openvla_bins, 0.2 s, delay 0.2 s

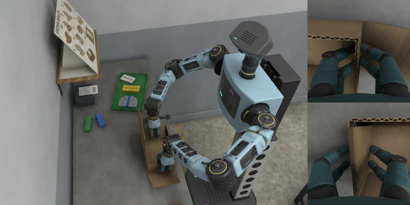R 0 166 1538, 1 70 72, 18 70 -69, 40, tips 19 -28 132, 19 29 131, -19 29 131, -19 -28 131. L 46 320 1395, -17 65 74, 19 76 -62, 0, tips 18 8 131, 19 -6 128, -19 -3 130, -19 9 130. Base. Camera 1249, -1 -70 -72

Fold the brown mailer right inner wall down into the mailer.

128 127 128 128 128 128 90 128 128 128 128 128 128 128 127 127 128 128 128 128 128 128 128 128 128 0 128 128 128 128 128 128 128 128 128 128 128 128 128 128 128
